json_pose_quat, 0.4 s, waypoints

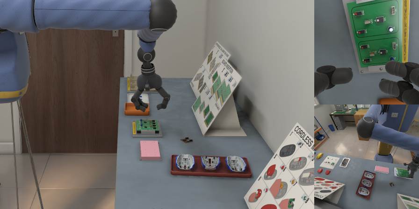R 694 148 869, 14 16 -98, -94 32 -9, 43, tips 0 -32 159, 15 37 162, -15 30 160. Base. Camera 327 -2058 1554, 17 94 -29, 99 -17 2
{"arm": {"position": [0.694, 0.148, 0.869], "rotation": [0.107, -0.581, 0.807, 0.024], "gripper": 0.043, "thumb": [0.000, -0.032, 0.159], "index": [0.015, 0.037, 0.162], "middle": [-0.015, 0.030, 0.160]}, "base": [0.000, 0.000, 0.000]}

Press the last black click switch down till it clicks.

{"arm": {"position": [0.643, 0.112, 0.920], "rotation": [0.181, -0.574, 0.799, -0.004], "gripper": 0.041, "index": [0.015, 0.031, 0.160]}, "base": [0.000, 0.000, -0.001]}
